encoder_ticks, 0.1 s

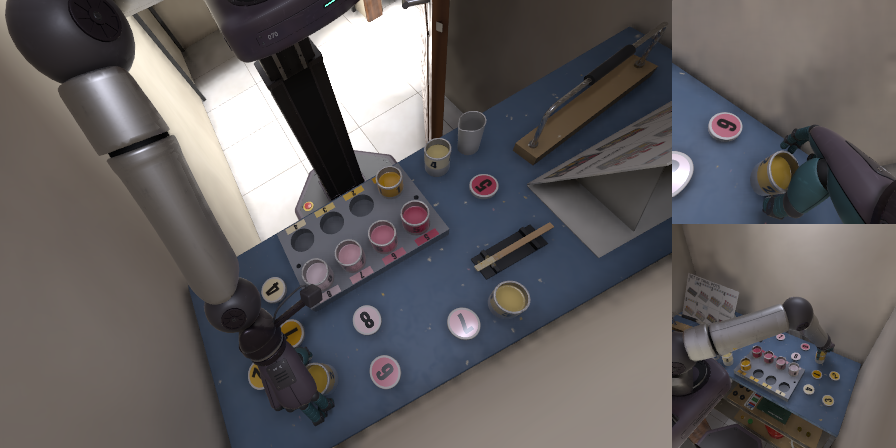R joints 41 81 18 65 43 7 -82, 651 -270 67, 0 -1 -100, 100 -4 0, 73, tips 15 3 125, 24 91 126, 6 91 125, -10 40 66, -21 39 60. Torso joints 875. Base. Camera 733 -88 697, -47 -2 -88, 43 87 -25
2509,2965,2251,2783,2538,2133,1119,73,15,3,125,24,91,126,6,91,125,-10,40,66,-21,39,60,875,0,0,2048

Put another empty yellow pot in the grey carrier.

2514,2977,2259,2775,2534,2128,1112,66,15,7,125,24,89,126,6,89,125,-10,41,65,-21,39,59,876,0,0,2048
